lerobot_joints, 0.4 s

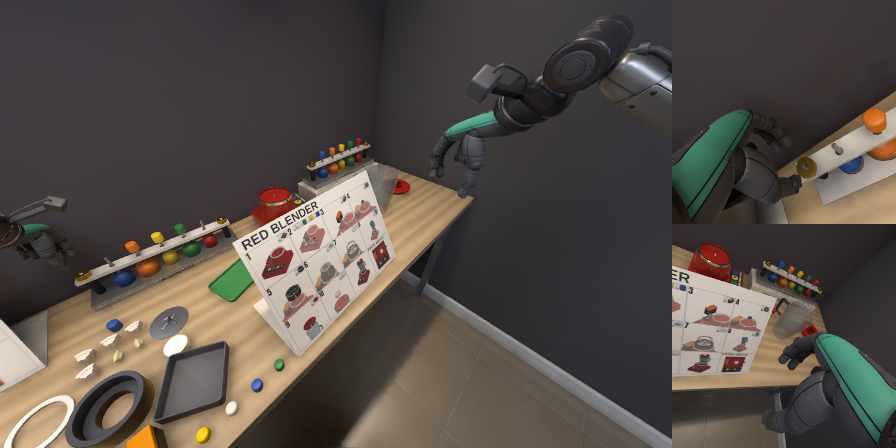R joints 85 61 -57 111 76 -84 31, 497 -218 367, -1 1 -100, 97 26 -1, 63, tips 15 7 125, 24 85 125, 6 85 125, -10 40 66, -22 39 59. L joints 19 70 -5 73 50 -62 32, 480 663 159, 1 -1 -100, -74 -67 0, 37, tips 15 -21 125, 23 -73 126, 6 -73 125, -10 -40 66, -21 -39 59. Torso joints 324. Base. Head 0 36. Camera 110 0 572, 78 0 -63, 0 -100 0
{"right_j1.pos": 85.0, "right_j2.pos": 61.4, "right_j3.pos": -57.5, "right_j4.pos": 110.5, "right_j5.pos": 76.4, "right_j6.pos": -83.9, "right_j7.pos": 31.4, "right_grip.pos": 65, "right_thumb_x.pos": 14.9, "right_thumb_y.pos": 7.5, "right_thumb_z.pos": 124.6, "right_index_x.pos": 23.9, "right_index_y.pos": 85.3, "right_index_z.pos": 125.2, "right_middle_x.pos": 6.2, "right_middle_y.pos": 85.1, "right_middle_z.pos": 124.8, "right_ring_x.pos": -10.2, "right_ring_y.pos": 39.9, "right_ring_z.pos": 65.9, "right_little_x.pos": -21.7, "right_little_y.pos": 38.7, "right_little_z.pos": 59.5, "left_j1.pos": 18.8, "left_j2.pos": 70.2, "left_j3.pos": -5.2, "left_j4.pos": 72.6, "left_j5.pos": 50.4, "left_j6.pos": -62.0, "left_j7.pos": 31.5, "left_grip.pos": 38, "left_thumb_x.pos": 15.3, "left_thumb_y.pos": -21.1, "left_thumb_z.pos": 124.9, "left_index_x.pos": 23.4, "left_index_y.pos": -73.1, "left_index_z.pos": 125.7, "left_middle_x.pos": 5.7, "left_middle_y.pos": -73.0, "left_middle_z.pos": 124.9, "left_ring_x.pos": -9.8, "left_ring_y.pos": -40.0, "left_ring_z.pos": 66.1, "left_little_x.pos": -21.4, "left_little_y.pos": -39.4, "left_little_z.pos": 59.5, "t1.pos": 324.1, "forward.pos": 0.0, "left.pos": 0.0, "turn_left.pos": 0.0, "pan.pos": 0.0, "tilt.pos": 36.0}

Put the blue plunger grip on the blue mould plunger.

{"right_j1.pos": 85.0, "right_j2.pos": 61.4, "right_j3.pos": -57.5, "right_j4.pos": 110.5, "right_j5.pos": 76.4, "right_j6.pos": -83.9, "right_j7.pos": 31.3, "right_grip.pos": 65, "right_thumb_x.pos": 15.0, "right_thumb_y.pos": 7.2, "right_thumb_z.pos": 124.6, "right_index_x.pos": 23.9, "right_index_y.pos": 85.1, "right_index_z.pos": 125.2, "right_middle_x.pos": 6.3, "right_middle_y.pos": 85.2, "right_middle_z.pos": 124.8, "right_ring_x.pos": -10.2, "right_ring_y.pos": 39.9, "right_ring_z.pos": 65.9, "right_little_x.pos": -21.4, "right_little_y.pos": 38.6, "right_little_z.pos": 59.5, "left_j1.pos": 1.8, "left_j2.pos": 74.9, "left_j3.pos": 6.3, "left_j4.pos": 77.6, "left_j5.pos": 62.7, "left_j6.pos": -56.1, "left_j7.pos": 20.1, "left_grip.pos": 40, "left_thumb_x.pos": 15.3, "left_thumb_y.pos": -20.1, "left_thumb_z.pos": 124.9, "left_index_x.pos": 23.4, "left_index_y.pos": -74.1, "left_index_z.pos": 125.8, "left_middle_x.pos": 5.8, "left_middle_y.pos": -73.0, "left_middle_z.pos": 124.8, "left_ring_x.pos": -9.9, "left_ring_y.pos": -40.0, "left_ring_z.pos": 66.2, "left_little_x.pos": -20.8, "left_little_y.pos": -39.4, "left_little_z.pos": 58.8, "t1.pos": 324.1, "forward.pos": 0.0, "left.pos": 0.0, "turn_left.pos": 0.0, "pan.pos": -0.2, "tilt.pos": 35.9}
